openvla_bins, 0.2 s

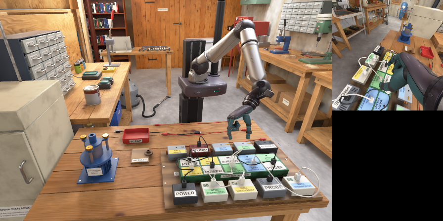R 307 108 828, 1 100 -4, -100 1 -9, 40, tips 15 9 124, 15 84 125, 6 44 74, -10 41 66, -22 39 60. Base. Camera 670, -1 -89 -45

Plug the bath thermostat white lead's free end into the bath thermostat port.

89 123 139 140 127 128 106 128 128 128 128 128 128 128 128 128 128 128 128 128 128 128 128 128 128
